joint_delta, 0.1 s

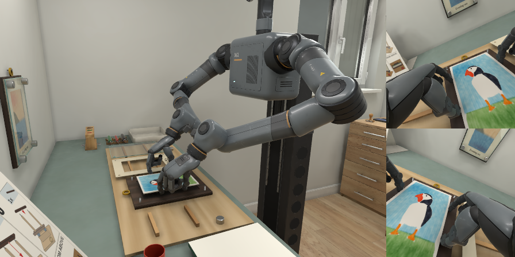R joints 43 39 -84 107 7 -68 110, 497 9 42, 2 24 -97, 99 -16 -2, 41, tips 15 6 124, 27 82 125, 6 44 73, -13 40 65. L joints 24 66 -67 116 10 -47 94, 501 174 44, 0 -23 -97, -99 -11 2, 39, tips 15 -8 124, 27 -83 125, 6 -44 74, -13 -40 65. Torso joints 729. Base. Camera 735 886 425, -38 -89 -23, -92 39 0

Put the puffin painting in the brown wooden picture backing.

R499496499495497504501501t502500500i500500500m500500501 L498494498495496504500499t503500500i500500500m500500500r500500500 B500500500
